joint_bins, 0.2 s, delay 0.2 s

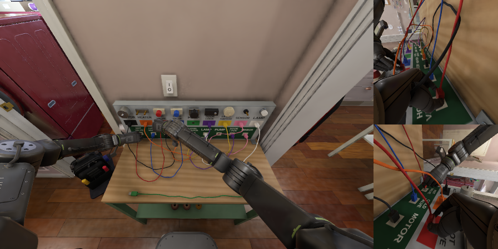R joints 46 -1 -56 73 22 -41 -49, 621 145 960, 80 0 -60, 0 100 0, 6, tips 13 27 104, 13 52 105, 6 37 53, -9 35 47, -18 35 42. L joints 77 49 -126 67 42 28 -22, 625 296 862, 80 -1 -60, -1 100 -2, 5, tips 13 -27 104, 13 -53 105, 6 -38 53, -8 -35 47, -18 -35 43. Torso joints 789. Base. Head 0 45. Camera 136 2 1461, 71 0 -71, 0 -100 0

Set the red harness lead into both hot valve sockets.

131 129 123 126 129 130 132 0 128 128 128 128 128 128 128 128 128 128 128 128 128 128 128 127 127 128 126 128 129 129 0 128 128 128 128 128 128 128 128 128 128 128 128 128 128 128 128 128 128 128 128 128
